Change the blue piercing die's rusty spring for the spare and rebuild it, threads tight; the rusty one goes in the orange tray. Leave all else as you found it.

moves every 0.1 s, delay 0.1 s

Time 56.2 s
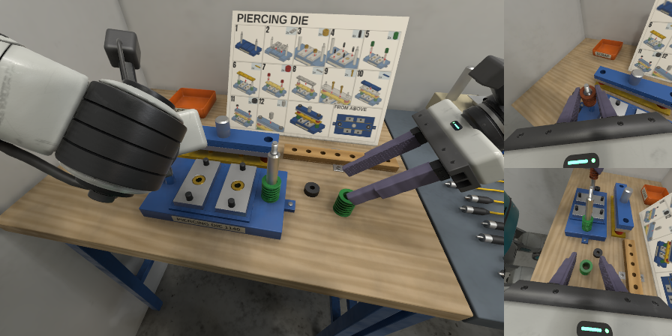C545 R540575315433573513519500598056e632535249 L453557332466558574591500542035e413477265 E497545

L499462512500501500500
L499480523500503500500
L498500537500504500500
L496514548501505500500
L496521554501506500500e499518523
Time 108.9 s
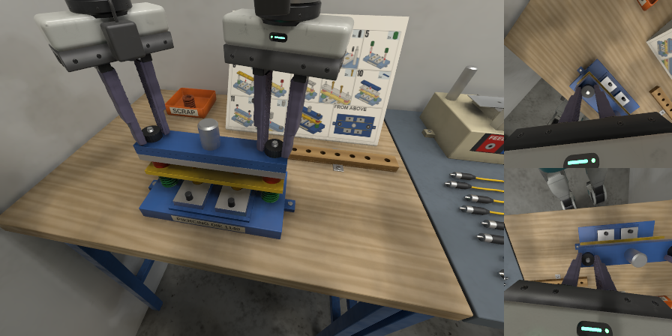C544 R506557319500600500420500559029e576505297 L454557328500600500585500552031e402491275 E497545

R499500500500554500500e500487493 L501500501500555499500e494511506
R499500500500554500500 L501500501500555499500
R499500500500555500500 L501500501500555499500
R499500500500555500500e499487492 L501500501500555499500
R499500500500554500500 L501500501500555499500
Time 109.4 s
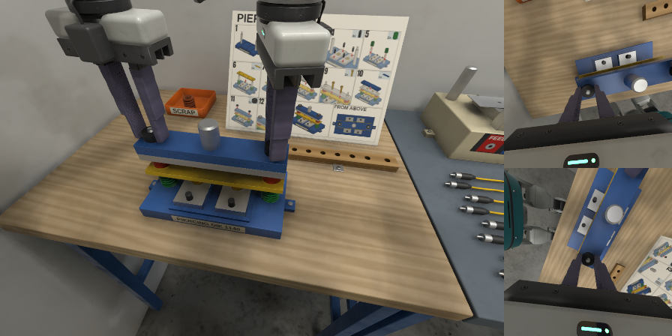C544 R506558318500600500511500599029e576498293 L454557328499600500588500453031e399498278 E497545

R499500501500554500500 L501500501500555499500e497509505
R499500501500553500500 L501500501500553499500
R499500501500545500500e496486491 L502500501500545499500
R499500501500537500500 L502500500500538499500
R499500501500534500500 L502500500499534499500
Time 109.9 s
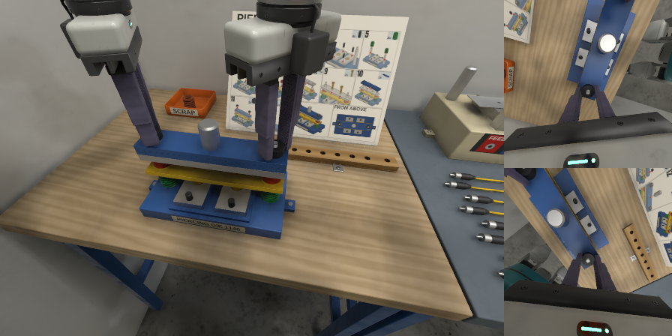C544 R506558318500600500586500550029e575491289 L454558329499600500514500401031e397503281 E497545

R499500501500533500500 L502500500499533499500
R499500501500532500500 L502500500499533499500
R499500501500532500500 L502500500499533499500e500504502
R499500501500533500500 L502500500499533499500
R499500501500533500500 L502500500499533499500
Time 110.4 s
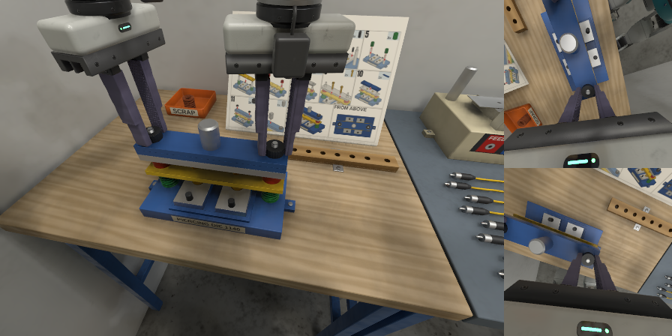C544 R506558318500600500600500490029e573487286 L454558329500600500453500412031e397505282 E497545

R499500501500533500500e493489490 L501500500499534500500
R499500501500534500500 L501500500499534500500
R499500501500534500500 L501500500499533500500
R500500501500534500500 L501499499500533500500e500502502
R499500501501535500500 L501499500500534500500
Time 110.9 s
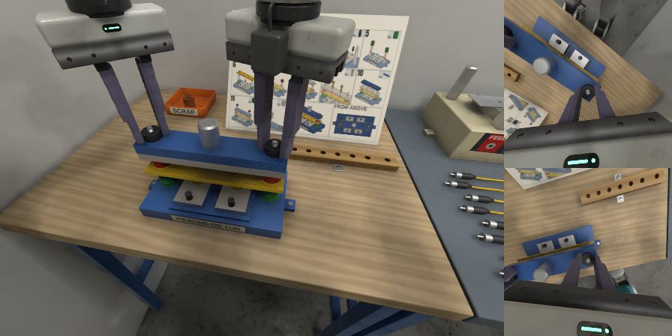C544 R506557318500600500576500435031e570482281 L454557328500600500410500455031e397508284 E497545

R499500500500533500500 L501500500500531500500
R499500501500521500500 L501500501500519500500
R500500501 L501500501500507500500
R500500501500503500500
hold
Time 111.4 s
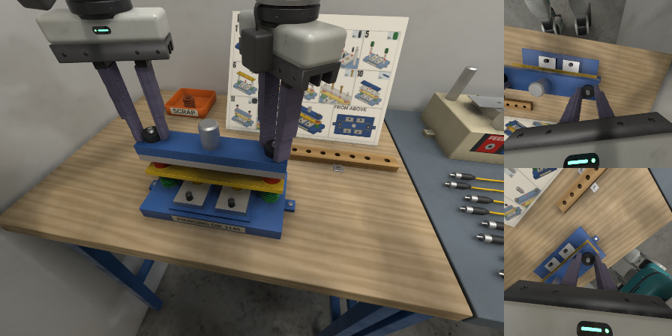C544 R505558318500600500548500412031e568480279 L454558328500600500401500489029e397510285 E497545

hold
L501500501500512500500
L501500501500523500500
L501500501500528500500
L501500501500529500500
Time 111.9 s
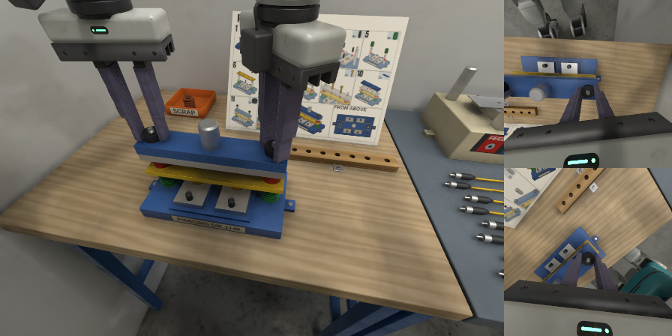C544 R505558318500600500547500411031e568480279 L454558328499600500400499510029e397511285 E497545

L501500500500529499500e500501500
L501500500500529499500
L501500500500529500500
L501500500500526500500
L500500500500516500500
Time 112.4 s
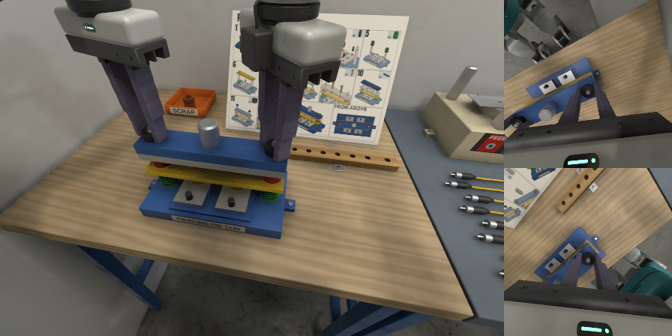C544 R505557318500600500546500411031e568480279 L454557329500600500418500557032e397512286 E497545

L500500500500506500500
hold
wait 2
R500500501501499500519 L500500500500500500520
hold
R500499501 L500499500
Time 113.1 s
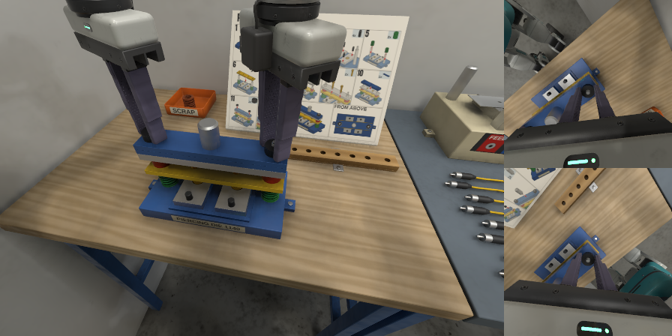C544 R505557318500600500547500412031e568480279 L454557329500600500423500564034e397513286 E497545

R500496501 L500496500
R500487500500500500500 L500488500500501500500
R500477498 L500477499
R499466493 L499466493e505479493
R498460488 L498460488e504471487
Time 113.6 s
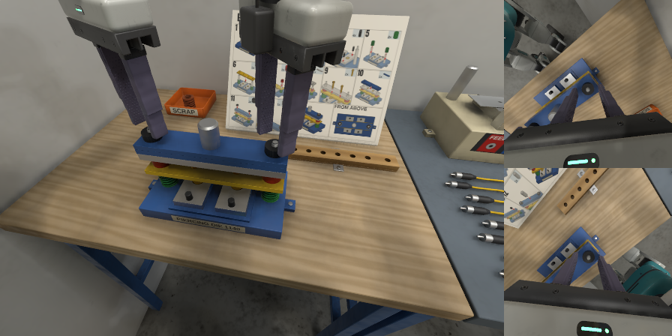C545 R505550318500600500547500411050e568477276 L454550328500600500424500565051e399507284 E497545

R498465486 L497465486e502477488
R498476488 L498476487
R498489493 L498488493
hold
R500500500
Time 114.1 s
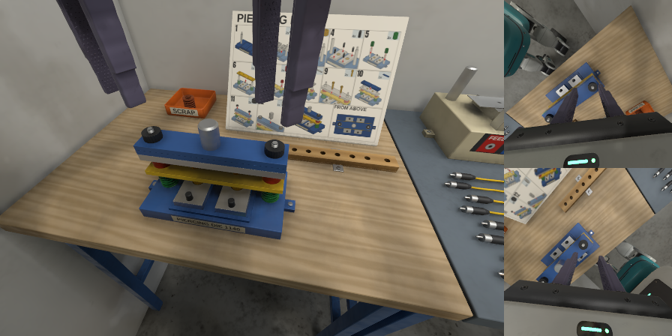C544 R504536312500600501547500412050e567474272 L453536322500600500424500565051e399501281 E497545

hold
hold
hold
hold
hold
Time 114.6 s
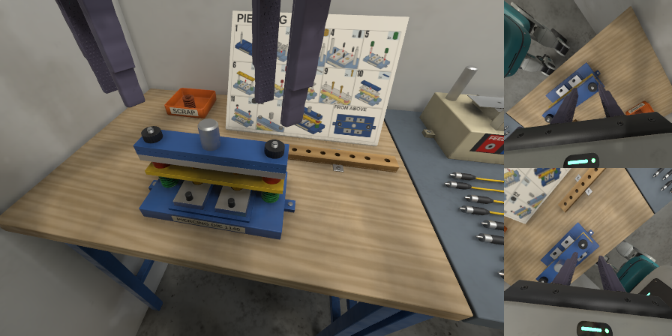C544 R504536312500600500547500412050e567474272 L453536322500600500424500565051e399501281 E497545

hold
hold
hold
hold
hold
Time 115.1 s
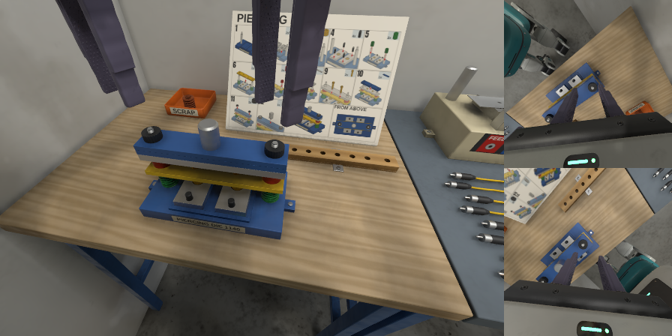C544 R504536312500600500547500412050e567474272 L453536322500600500424500565051e399501281 E497545

done
